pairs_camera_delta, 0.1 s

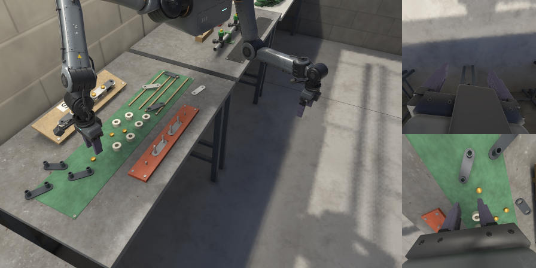R -385 46 1039, -4 70 71, -77 -48 43, 39. L 506 -122 1408, -2 71 71, -65 53 -54, 94. Base. Camera 1726, 2 -71 -71

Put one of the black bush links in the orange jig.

R: position x=-43 y=+27 z=-17 rotation rx=-0.1 ry=+2.3 rz=+3.0 | L: position x=+0 y=+0 z=+0 | base forward=+0 left=+0 turn_left=+0.0
